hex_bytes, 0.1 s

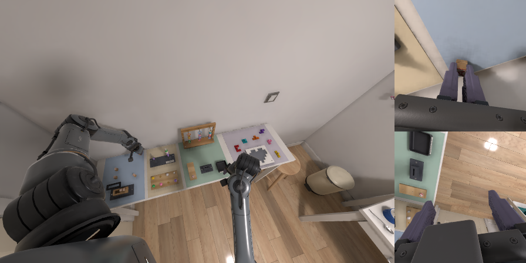R 179 664 175, 0 100 0, 66 0 -75, 94. L -447 937 456, -9 98 17, -96 -14 25, 14. Base. Camera 964, 0 82 57, 100 0 0

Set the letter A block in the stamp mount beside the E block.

8008008008008008000007EF811790800800800FFF800800800
